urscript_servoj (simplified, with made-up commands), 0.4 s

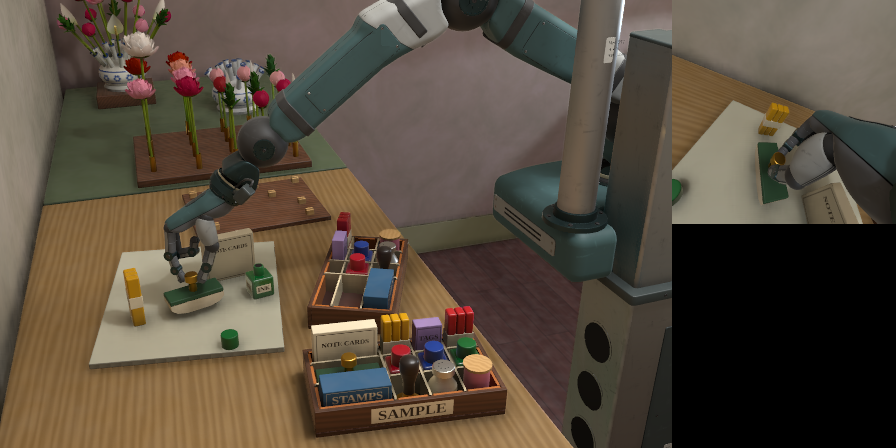R joints -80 50 79 12 20, 153 701 72, -19 9 -98, 43 91 0, 6, tips 15 32 124, 15 63 125, 7 44 67. Torso joints 618. Base. Camera -868 775 637, 86 -26 -44, -30 -95 -2
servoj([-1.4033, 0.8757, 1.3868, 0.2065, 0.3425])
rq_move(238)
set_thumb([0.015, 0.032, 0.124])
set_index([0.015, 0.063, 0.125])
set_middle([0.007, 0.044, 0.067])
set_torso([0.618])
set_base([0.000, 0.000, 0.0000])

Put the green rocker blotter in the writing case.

servoj([-1.4141, 0.7512, 1.4792, 0.1959, 0.1603])
rq_move(255)
set_thumb([0.015, 0.035, 0.123])
set_index([0.015, 0.060, 0.124])
set_middle([0.007, 0.045, 0.066])
set_base([0.000, 0.000, -0.0003])
